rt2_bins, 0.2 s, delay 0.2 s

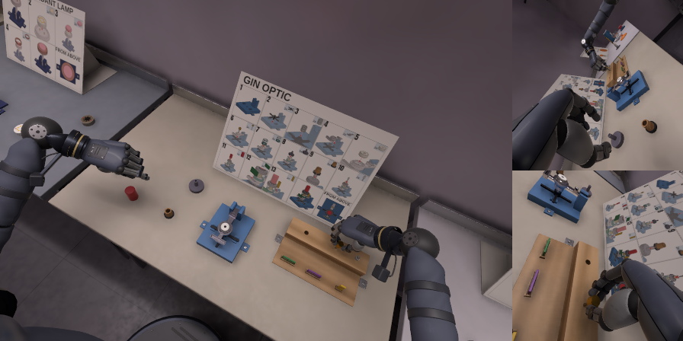R 600 -231 954, 0 0 -100, 26 97 0, 11, tips 16 32 124, 23 59 125, 7 58 126, -10 40 63, -21 39 57. L 408 325 1032, 38 -31 -87, -21 89 -41, 22, tips 15 -21 124, 15 -73 125, 7 -43 74, -10 -40 66, -22 -39 59. Camera 216 -89 1647, 53 22 -82, 53 -84 12

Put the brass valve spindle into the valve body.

0 121 142 147 128 128 141 255 128 129 128 128 128 128 128 128 128 128 128 126 128 128 127 128 128 128 128 128 128 197 128 128 128 128 128 128 128 128 128 128 128 128 128 128 128
